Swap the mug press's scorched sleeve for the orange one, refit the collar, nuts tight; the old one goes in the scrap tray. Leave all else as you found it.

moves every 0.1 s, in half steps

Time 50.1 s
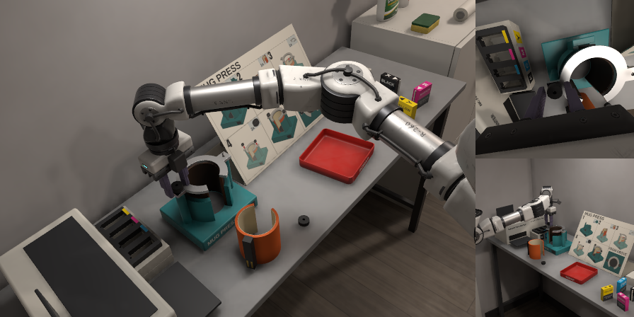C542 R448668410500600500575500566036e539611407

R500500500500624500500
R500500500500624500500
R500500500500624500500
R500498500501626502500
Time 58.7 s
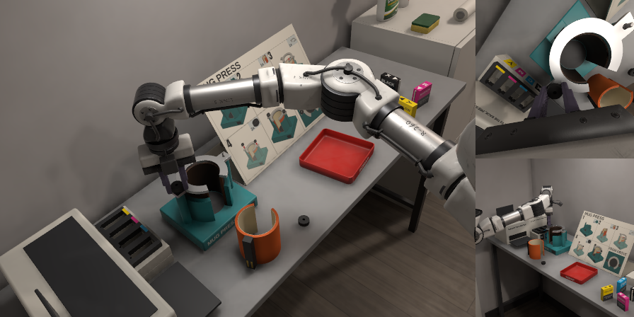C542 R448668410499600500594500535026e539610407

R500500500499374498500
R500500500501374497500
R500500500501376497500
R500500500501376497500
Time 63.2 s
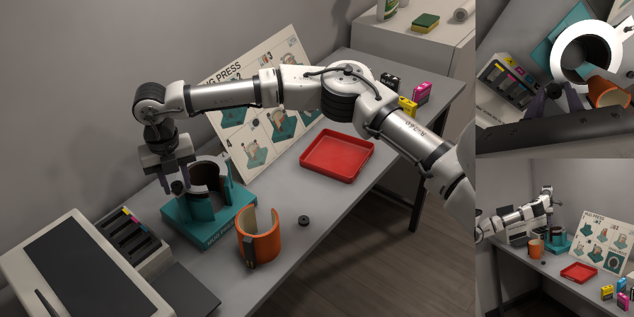C542 R448668410500600500598500517036e539610407

R500500500500626500500
R500500500501624502500
R500498500501616502463
R500500500500576500500
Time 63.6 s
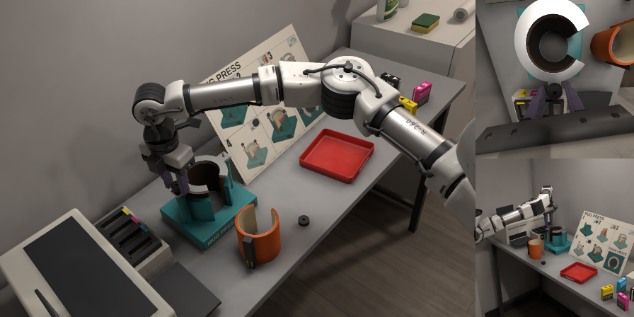C542 R448668410499600500578501437036e539608407

R500500500499532498500
hold
hold
hold
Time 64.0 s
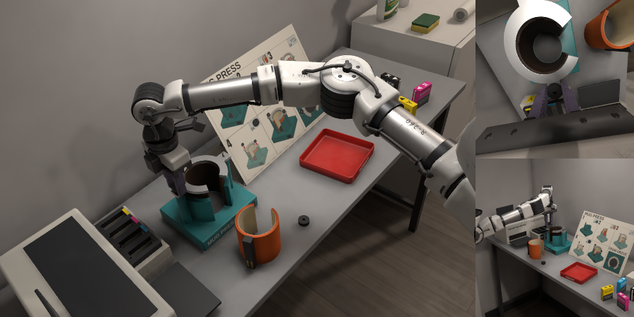C542 R448668410500600500568500427026e539608406

hold
hold
R500500500500452500500
R500500500500404500500
R500500500500378500500
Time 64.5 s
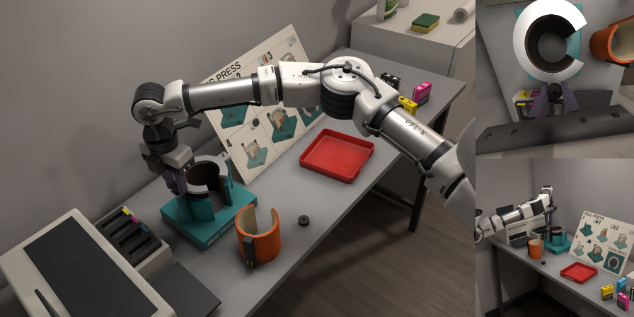C542 R448668410500600500587500451026e539608407

R500500500500376500500
R500500500499374498500
R500500500499374498500
R500500500499374498500
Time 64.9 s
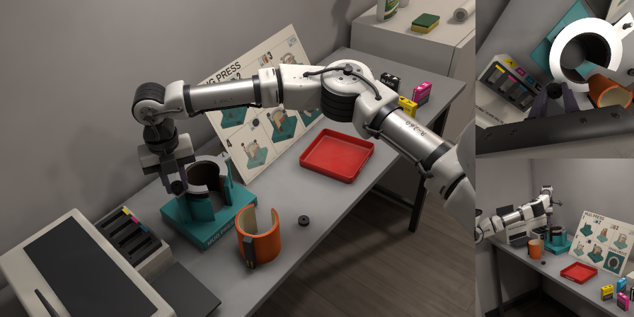C542 R448668410500600500594500535026e539610407

R500500500499374498500
R500500500499374498500
R500500500499376498500
R500500500499376498500
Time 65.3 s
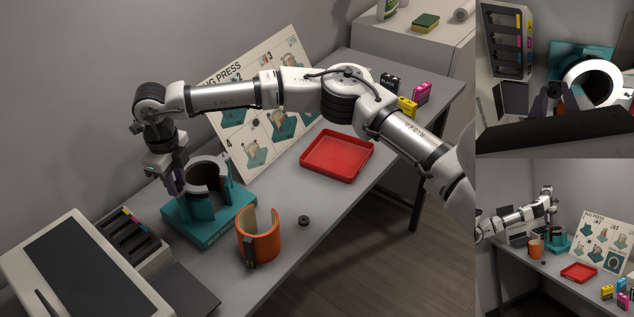C542 R448668410500600500533500594026e539612407

R500500500499374498500
R500500500499374498500
R500500500500374500500
R500500500500376500500
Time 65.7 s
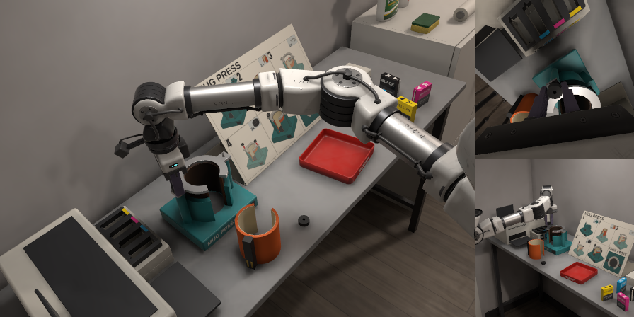C542 R448668410500600500449500586026e539613408

R500500500499376498500
R500500500499374498500
R500500500499374498500
R500500500499374498500
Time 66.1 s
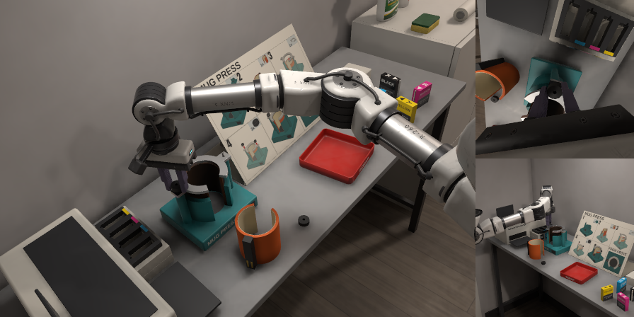C542 R448668410499600500401499516026e539615408

R500500500499376498500
R500500500501374497500
R500500500501374497500
R500500500501374497500
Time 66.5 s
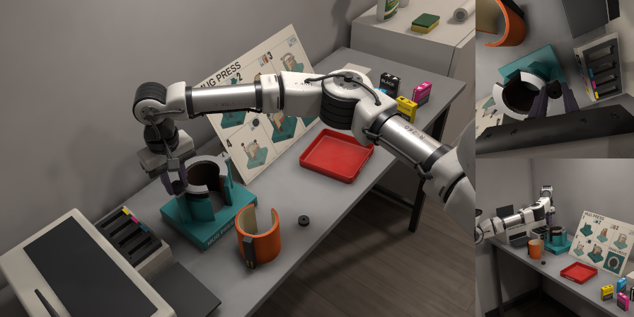C542 R448667410499600500424499435026e539616408

R500500500501384497510
R500500500501424497500
R500500500501468497500
hold
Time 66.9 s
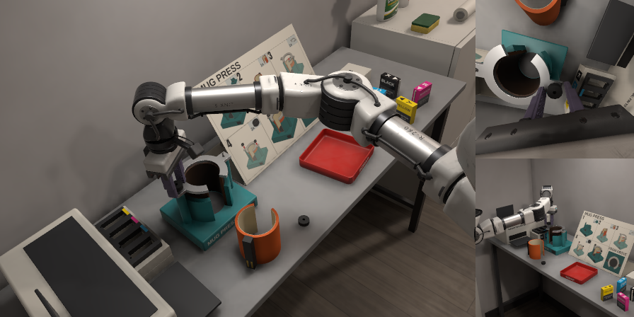C542 R448667410500600500471500404036e539616408

hold
hold
R500500500500548500500
R500500500501596502500
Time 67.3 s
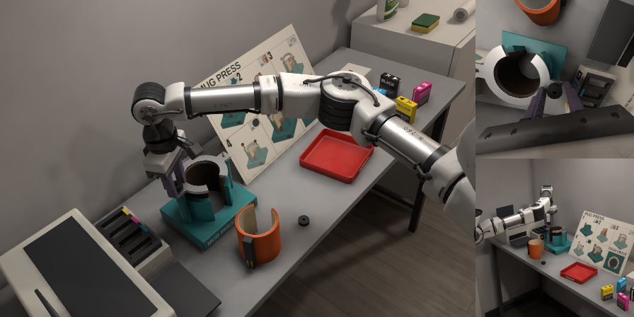C542 R448667410500600500461500408036e539616408

R500500500501624502500
R500500500501626502500
R500500500500626500500
R500500500500624500500
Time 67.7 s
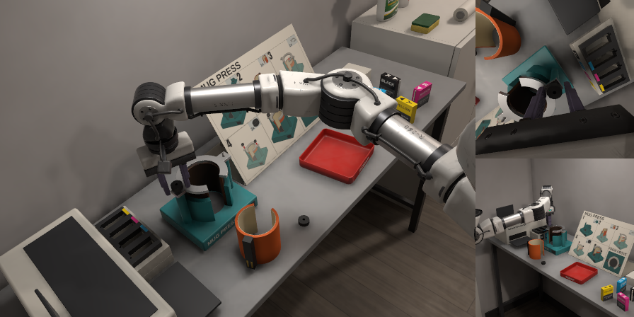C542 R448667410500600500405500470036e539615408

R500500500500624500500
R500500500501626502500
R500500500501626502500
R500500500501626502500e503498501
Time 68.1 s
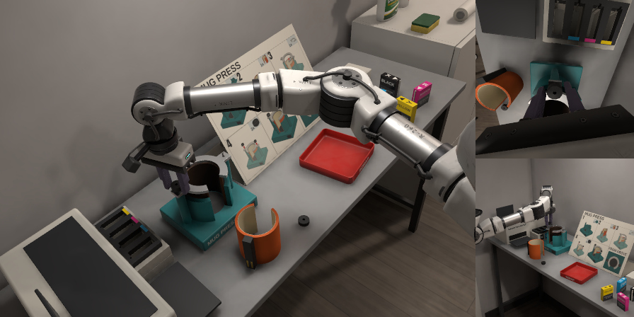C542 R448668410500600500416500554036e539613408

R500500500501624502500
R500500500500624500500
R501500502500626500500
R500500500500626500500
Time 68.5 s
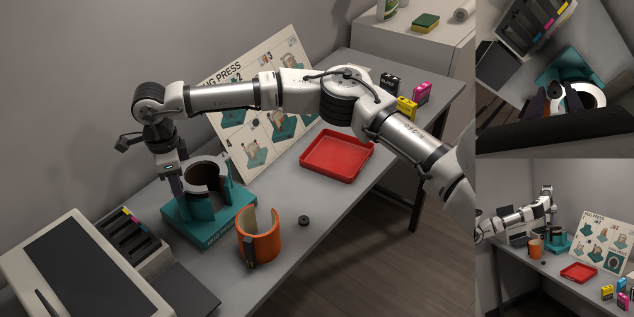C542 R448668410500600500487500599036e539613407

R500500500501626502500
R500500500503624501500
R500500500503624501500
R500500500501624502500
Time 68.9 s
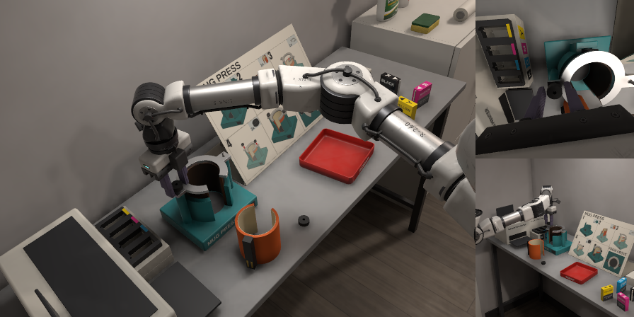C542 R448668410500600501567499574036e539611407

R500500500501626502500
R501500502500626500500
R500500500500626500500
R500498500501624502500
